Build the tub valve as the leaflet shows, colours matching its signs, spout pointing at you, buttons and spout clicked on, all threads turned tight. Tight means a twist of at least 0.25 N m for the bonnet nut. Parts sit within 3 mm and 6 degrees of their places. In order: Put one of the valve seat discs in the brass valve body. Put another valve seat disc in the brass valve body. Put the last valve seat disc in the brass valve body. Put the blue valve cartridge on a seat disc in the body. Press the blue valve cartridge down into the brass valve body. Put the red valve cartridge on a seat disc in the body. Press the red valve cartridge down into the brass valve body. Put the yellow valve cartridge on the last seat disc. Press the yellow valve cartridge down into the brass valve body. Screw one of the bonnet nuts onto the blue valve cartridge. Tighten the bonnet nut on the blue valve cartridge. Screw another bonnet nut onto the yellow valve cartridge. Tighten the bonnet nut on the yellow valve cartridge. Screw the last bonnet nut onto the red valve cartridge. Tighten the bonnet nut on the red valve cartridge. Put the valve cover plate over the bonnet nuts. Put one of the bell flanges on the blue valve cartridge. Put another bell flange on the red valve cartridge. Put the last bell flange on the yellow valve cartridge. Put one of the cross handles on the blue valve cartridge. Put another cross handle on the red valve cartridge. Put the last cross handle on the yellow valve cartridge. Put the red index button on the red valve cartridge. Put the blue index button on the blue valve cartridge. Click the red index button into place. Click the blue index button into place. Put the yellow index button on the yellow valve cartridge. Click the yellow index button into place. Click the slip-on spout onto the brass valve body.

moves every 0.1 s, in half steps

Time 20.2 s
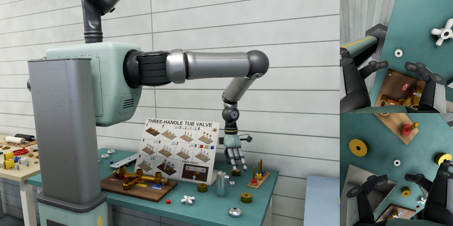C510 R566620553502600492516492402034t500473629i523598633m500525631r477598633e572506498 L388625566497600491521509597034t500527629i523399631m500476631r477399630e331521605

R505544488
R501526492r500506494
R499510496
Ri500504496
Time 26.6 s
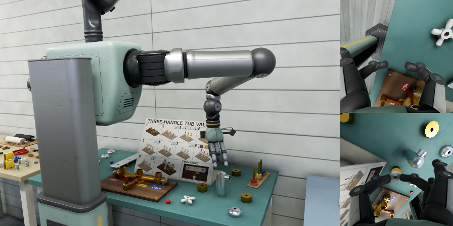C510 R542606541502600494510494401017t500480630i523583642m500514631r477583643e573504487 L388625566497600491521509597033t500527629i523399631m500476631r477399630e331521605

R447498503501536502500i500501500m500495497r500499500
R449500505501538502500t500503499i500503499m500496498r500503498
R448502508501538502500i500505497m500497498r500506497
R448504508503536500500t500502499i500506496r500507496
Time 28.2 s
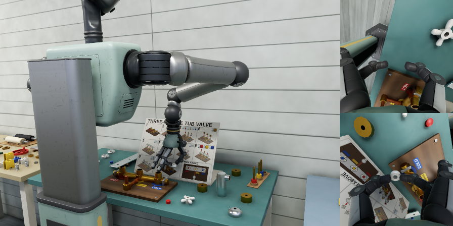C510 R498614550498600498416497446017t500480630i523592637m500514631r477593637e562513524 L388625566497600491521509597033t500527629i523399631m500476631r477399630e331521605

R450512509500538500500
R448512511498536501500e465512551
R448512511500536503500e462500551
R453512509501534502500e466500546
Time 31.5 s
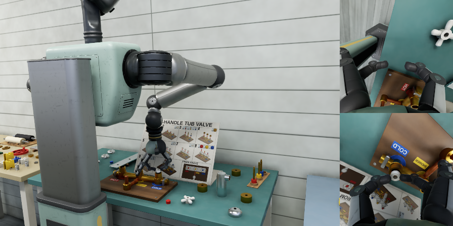C510 R481621553503600501401503483017t500480630i523592637m500514631r477593637e544516547 L387625566498600491521509597033t500527629i523399631m500476631r477399630e331521605

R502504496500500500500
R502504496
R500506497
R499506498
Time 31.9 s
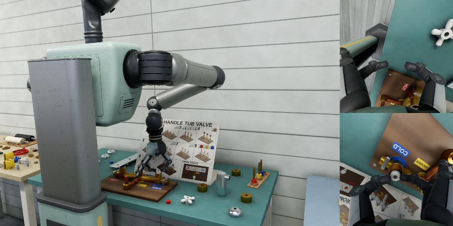C510 R482622553503600500401503483017t500480630i523592637m500514631r477593637e544517547 L388625566497600491521509597033t500527629i523399631m500476631r477399630e331521605

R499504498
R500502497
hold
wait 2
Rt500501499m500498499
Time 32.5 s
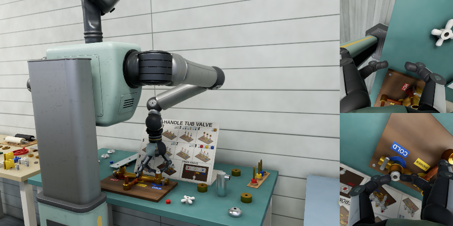C510 R481623553503600500401503483017t500480630i523592637m500514631r477593637e544518547 L388625566497600491521509597033t500527629i523399631m500476631r477399630e331521605

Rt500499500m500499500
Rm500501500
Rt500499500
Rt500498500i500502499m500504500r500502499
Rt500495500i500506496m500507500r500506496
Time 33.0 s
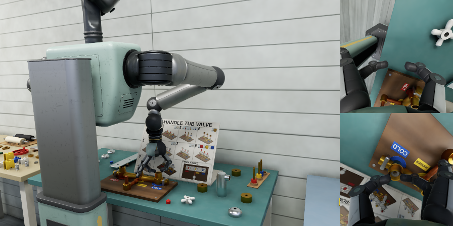C510 R481623553503600500401503483019t500479630i523593637m500515631r477593637e544518547 L388625566497600491521509597033t500527629i523399631m500476631r477399630e331521605

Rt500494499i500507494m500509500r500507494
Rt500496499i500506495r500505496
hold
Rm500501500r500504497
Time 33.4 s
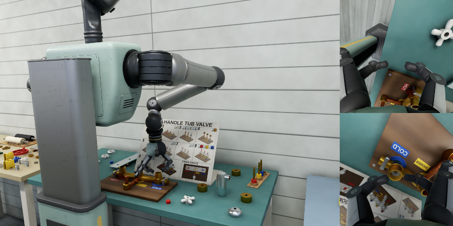C510 R481623553503600500401503483032t500474629i523599633m500524631r477598633e544518547 L388625566497600491521509597033t500527629i523399631m500476631r477399630e331521605

Ri500504496r500504496
hold
R506492498i500503497m500501500r500504497
R515476495500498500500r500502498
R532468491500494500500r500504497
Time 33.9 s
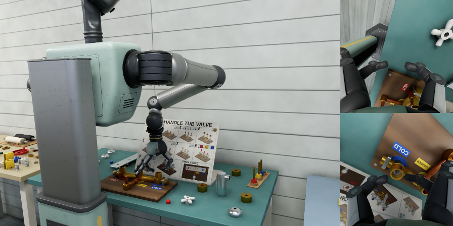C510 R483621553503600500402503483033t500474629i523599632m500525631r477601631e545516546 L388625566497600491521509597033t500527629i523399631m500476631r477399630e331521605

R556468486500490500500
R581468483500486500500i500504496r500501499
R593468483500482500500
R600468484500480500500r500501499e566454405
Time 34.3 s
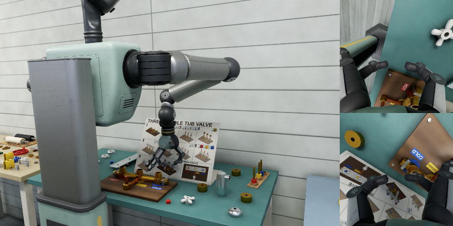C510 R498614550503600501404503473034t500474629i523600632m500525631r477601631e558508531 L388625566497600491521509597033t500527629i523399631m500476631r477399630e331521605

R604468489502478499500
R608468496502476499500
R609472501499476498500
R610476508499476498500
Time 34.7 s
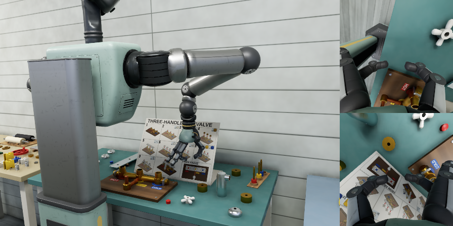C510 R522607549503600501410503457034t500474629i523600632m500525631r477601631e570501508 L388625566497600491520509597033t500527629i523399631m500476631r477399630e330521605

R608480515498476501500
R608484520498476504500e508486448
R610488526498478504500
R604492531495482504500
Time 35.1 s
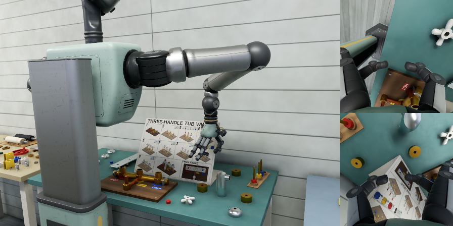C510 R545604554500600500419500442034t500474629i523600632m500525631r477601631e572498495 L388625566497600491520509597033t500527629i523399631m500476631r477399630e330521605

R604494537495484504500
R600498543497488505500
R597504545497494505500
R589510550497504503500e485502566
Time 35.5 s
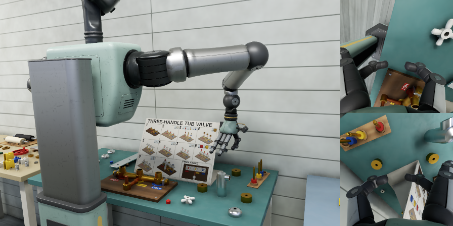C510 R567604563495600496424494435034t500474629i523600632m500525631r477601631e571498500 L388625566497600491521509597033t500527629i523399631m500476631r477399630e331521605

R581514557497512503500
R567514559497522505500 L499500498
R551516556497530505500
R533516551498536504500
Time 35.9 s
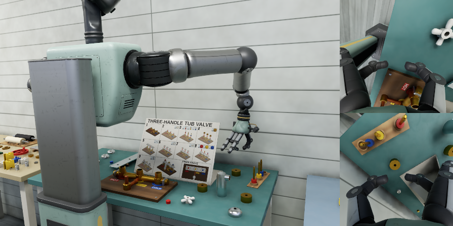C510 R582607576490599494416488448034t500474629i523600632m500525631r477601631e566502517 L388625566497600491521509597033t500527629i523399631m500476631r477399630e331521605

R518516545500538503500
R507514539500538503500
R498514534500536503500
R492514533500538503500
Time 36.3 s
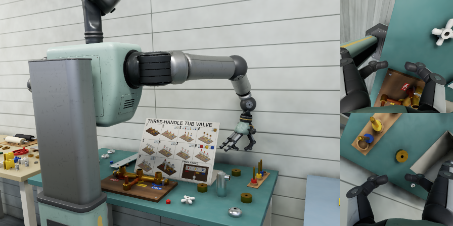C510 R584611586486599497405485474034t500474629i523600632m500525631r477601631e561508528 L388625566497600491521509597033t500527629i523399631m500476631r477399630e331521605

R487514530500538503500
R481512530500536503500
R475514532501538502500
R468514533501536502500
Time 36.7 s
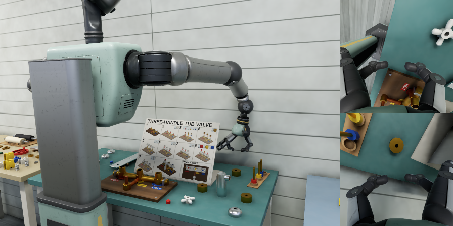C510 R580614593484599501401484501034t500474629i523600632m500525631r477601631e557514532 L388625566497600491520509597033t500527629i523399631m500476631r477399630e331521605

R458516537500536500500
R451518538500534500500
R446520539502528499500
R448518537502518499500
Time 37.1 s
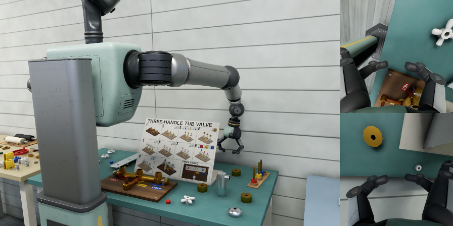C510 R570619602484599505405484526034t500474629i523600632m500525631r477601631e555518534 L388625566497600491520509597033t500527629i523399631m500476631r477399630e331521605

R451514532500508500500
R455510528
R460508524
R463510521501496502500
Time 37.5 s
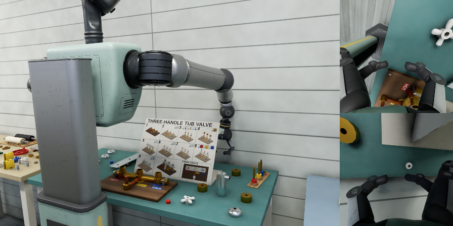C510 R561622609485599506406484529034t500474629i523600632m500525631r477601631e551520539 L388625566497600491520509597033t500527629i523399631m500476631r477399630e331521605

R465510520501494502500
R466508519500494500500
R468506518502492499500
R472504516502492499500
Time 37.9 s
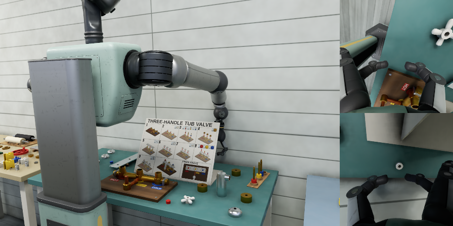C510 R553624614484599505404484524034t500474629i523600632m500525631r477601631e546522544 L388625566497600491521509597033t500527629i523399631m500476631r477399630e331521605

R473506515500492500500
R479504510
R490500504500498500500
hold
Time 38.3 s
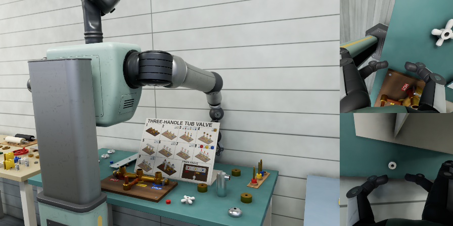C510 R549625617484599504404484521034t500474629i523600632m500525631r477601631e541523548 L388625566497600491521509597033t500527629i523399631m500476631r477399630e331521605

hold
hold
R499498496
hold
hold
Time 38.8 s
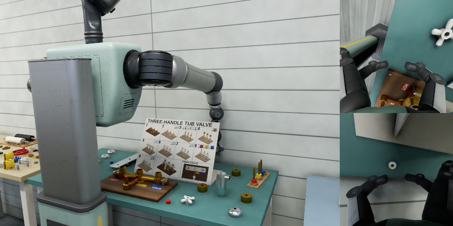C510 R549625617484599504404484521034t500474629i523600632m500525631r477601631e541523547 L388625566497600491521509597033t500527629i523399631m500476631r477399630e331521605

hold
hold
R498498494
hold
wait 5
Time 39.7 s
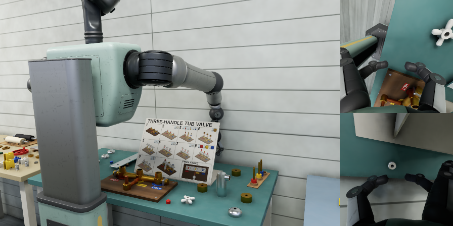C510 R549625616484599504404484521034t500474629i523600632m500525631r477601631e542523547 L388625566497600491521509597033t500527629i523399631m500476631r477399630e331521605

R500518494
R500540494
R498552494
R499548496t500502500i500503497m500498499
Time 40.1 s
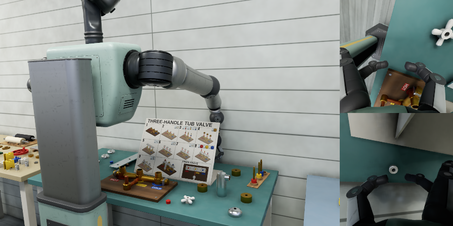C510 R549632616484599504404483521034t500474629i523600632m500525631r477601631e538528549 L388625566497600491520509597033t500527629i523399631m500476631r477399630e331521605

R500540494t500505500m500494499
R500528494t500508500m500491500
R500512497t500502500m500499500
Ri500502498m500499499r500499500
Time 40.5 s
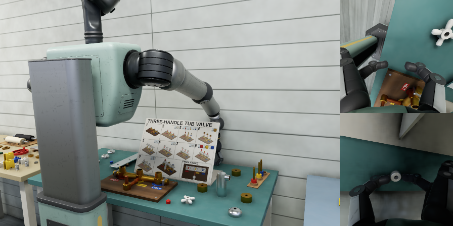C510 R549639616484599504404484521022t500479629i523599632m500519631r477601631e531533552 L388625566497600491521509597033t500527629i523399631m500476631r477399630e331521605

Rt500500499i500500499m500499499r500498501
Ri500499500r500498502
Rt500501500
Rt500501500i500502499m500498500r500501499
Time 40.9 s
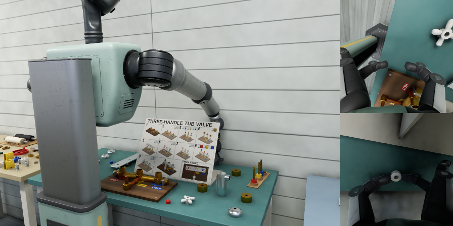C510 R549639616484599504404484521022t500479628i523594636m500518630r477597634e531534552 L388625566497600491521509597033t500527629i523399631m500476631r477399630e331521605

Rt500501501i500508493m500500501r500506495
Rt500504501m500497501
Rt500505501m500497501
Rt500501500m500499500
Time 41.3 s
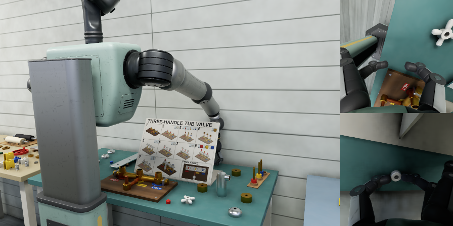C510 R550639616484599504404484521018t500481629i523601630m500517631r477601630e531533552 L388625566497600491521509597033t500527629i523399631m500476631r477399630e331521605

R498498494t500500499i500498502m500498499r500499501
Ri500495504m500498498r500497502
R498492494t500502499i500494505m500497499r500496503
R498484494i500495504m500497499
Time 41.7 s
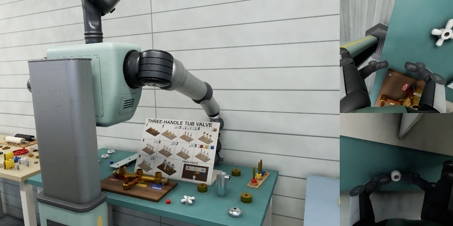C510 R549638616484599504404484521018t500480629i523598633m500517630r477599632e532533551 L388625566497600491520509597033t500527629i523399631m500476631r477399630e331521605

R499474496i500496503r500495504
R498470494i500497502
R499464496r500496503
R499466496
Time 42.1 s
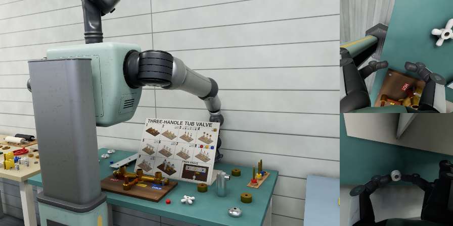C510 R549633616484599505404484521018t500481629i523594636m500517631r477594636e538529549 L388625566497600491521509597033t500527629i523399631m500476631r477399630e331521605

R499478496
hold
hold
hold
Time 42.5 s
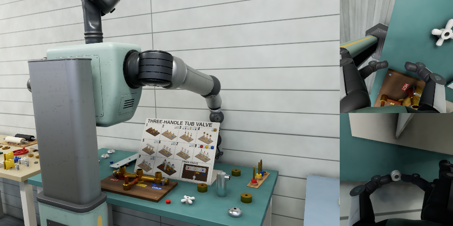C510 R549630616484599504404484521018t500481629i523594636m500517631r477593637e539527548 L388625566497600491520509597033t500527629i523399631m500476631r477399630e331521605

R509492486t500504498m500494497
R523486480501504502500t500506497i500496503m500489495r500497502
R530482477501506502500t500508496i500493504m500486493r500493504
R529482475500506500500i500493504r500493504e522484483
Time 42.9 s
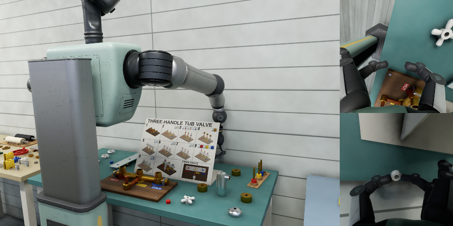C510 R553628613484599505404483523018t500481629i523590638m500517631r477591638e544525545 L388625566497600491521509597033t500527629i523399631m500476631r477399630e331521605

R530482477i500493504m500488494r500493504
R533480474500504500500t500505497i500494503m500492496r500493504
R530480471500506500500t500504498i500494503m500493497r500494503
R535478467i500495503r500494503
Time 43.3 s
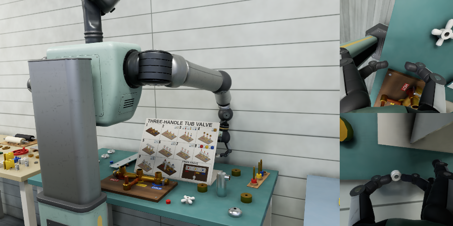C510 R560624609484599506405483527018t500481629i523582642m500516631r477582643e550522539 L388625566497600491521509597033t500527629i523399631m500476631r477399630e331521605

R539476463500504500500i500496502
R544470454
R548466440
R552462423
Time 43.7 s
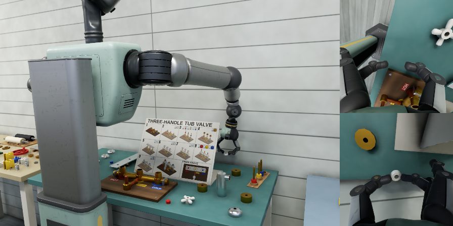C510 R570619599484599506406483528018t500481629i523579644m500516631r477579645e558518530 L388625566497600491521509597033t500527629i523399631m500476631r477399630e331521605

R547460411500498500500
R537462405500494500500
R527462397501492502500
R515466395501490504500e532474403
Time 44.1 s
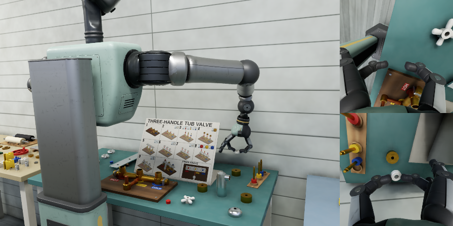C510 R579610579484599506405483525018t500481629i523578644m500516631r477579645e569512509 L388625566497600491520509597033t500527629i523399631m500476631r477399630e331521605

R502470395500490503500e525474407
R487474400500490503500t500505498m500492496
R467480410500490503500
R450486424500490506500i500499501
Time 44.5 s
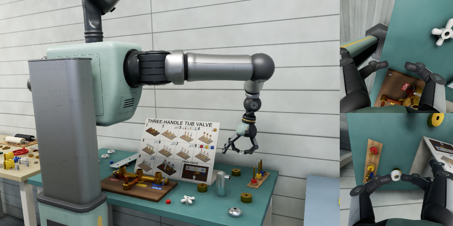C510 R576605557481598505403481517018t500481629i523578644m500516631r477579645e573508487 L388625566497600491520509597033t500527629i523399631m500476631r477399630e331521605

R429492440500490506500
R413496454500492503500t500506497m500490495
R400502470500492503500
R391506484501492504500
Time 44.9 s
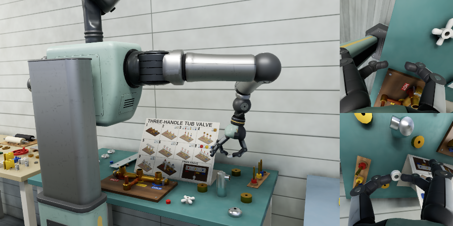C510 R558605547479598504403478511018t500481629i523578645m500516631r477579645e573508475 L388625566497600491520509597033t500527629i523399631m500476631r477399630e331521605

R390508498501494504500r500499501
R389510503498494504500m500491495e502504530
R392512509500492503500t500504498m500493497e502508548
R391514515500492503500e500514558
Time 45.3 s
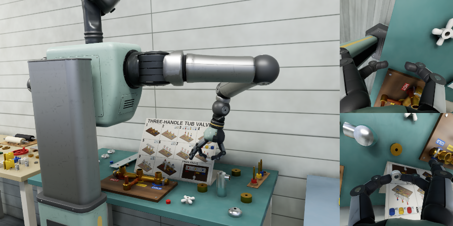C510 R535607547477597503403476506018t500481629i523578645m500516631r477578645e573510480 L388625566497600491521509597033t500527629i523399631m500476631r477399630e331521605

R388516518500492503500t500505497m500492496e498516571
R391516518500492500500e494518579
R392516519500490500500e488524587
R395516522500490500500e481528594
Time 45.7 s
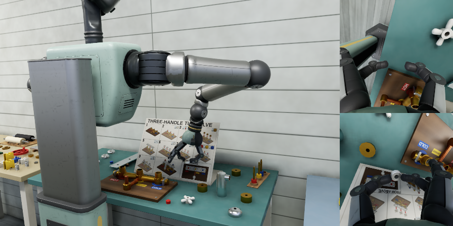C510 R512611551476597501403476500018t500481629i523578645m500517631r477578646e572514497 L388625566497600491521509597033t500527629i523399631m500476631r477399630e331521605

R392518525501490502500e470528603
R393518526501490502500
R395518525500490500500
R395516525500490500500
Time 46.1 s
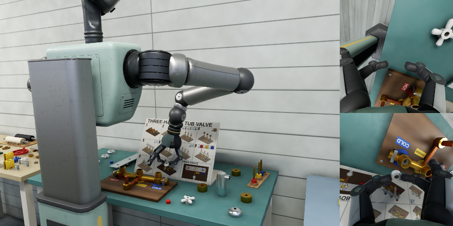C510 R488615557476597499403476492018t500481629i523578645m500517631r477578646e563521520 L388625566497600491520509597033t500527629i523399631m500476631r477399630e331521605

R402516524500490500500
R406516523501490502500e437524583
R421514518501492502500
R435510517501494502500
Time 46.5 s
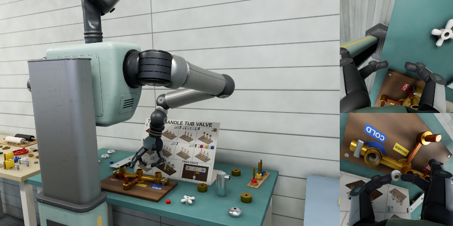C510 R468619562476597497404476485018t500481629i523578645m500517631r477578646e550526538 L388625566497600491521509597033t500527629i523399631m500476631r477399630e331521605

R448508513500494500500
R455506510
R474504504501498502500
R493500501
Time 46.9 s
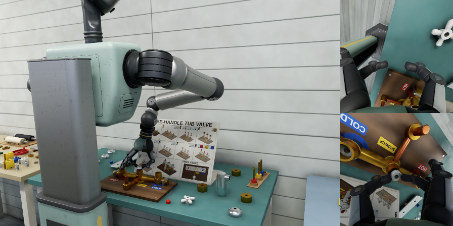C510 R459621565476597496405476482018t500481629i523578645m500517631r477578646e542529545 L388625566497600491521509597033t500527629i523399631m500476631r477399630e331521605

hold
hold
hold
hold
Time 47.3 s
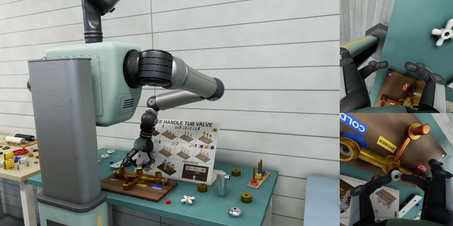C510 R459621565476597497405475482018t500481629i523578645m500517631r477578646e543529544 L388625566497600491521509597033t500527629i523399631m500476631r477399630e331521605

hold
hold
R503500497
hold
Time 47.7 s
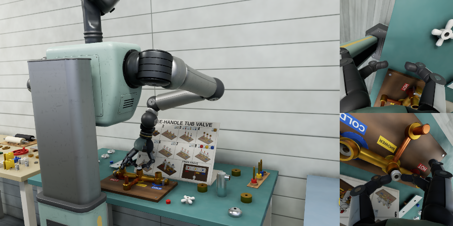C510 R459621565476597497405476482018t500481629i523578645m500517631r477578646e543529544 L388625566497600491520509597033t500527629i523399631m500476631r477399630e331521605

hold
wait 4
R500500500502500499500
R501504502500500497500
R501504502
